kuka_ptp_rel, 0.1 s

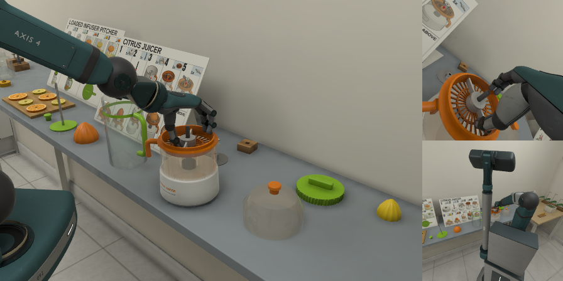R joints -37 -15 138 3 -3, 400 268 1008, 24 14 -96, 75 60 28, 62, tips 15 7 124, 23 84 125, 6 84 125. Torso joints 521. Base. Camera 516 -548 1398, -8 89 -44, 100 9 -1

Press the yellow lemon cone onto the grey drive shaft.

PTP_REL {A1 0.50, A2 1.18, A3 -1.02, A4 -0.06, A5 0.12}
GRIP(59.3)
